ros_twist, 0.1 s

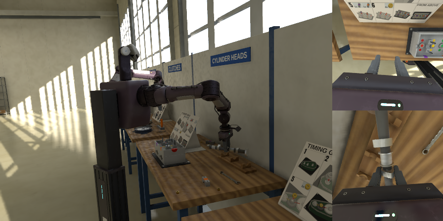R 490 -416 113, 12 1 -99, -99 -11 -12, 32. L 556 239 328, 0 0 -100, -57 -82 0, 38. Base. Camera -800 -1182 579, 70 70 -13, 70 -71 -6

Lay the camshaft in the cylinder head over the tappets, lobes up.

right_twist: {linear: {x: -0.014, y: 0.072, z: 0.016}, angular: {x: -0.01, y: 0.01, z: 0.73}}
right_gripper: {position: 0.000}
left_twist: {linear: {x: 0.000, y: 0.000, z: 0.000}, angular: {x: 0.00, y: 0.00, z: 0.00}}
left_gripper: {position: 0.038}
cmd_vel: {linear: {x: 0.000, y: 0.000}, angular: {z: 0.00}}
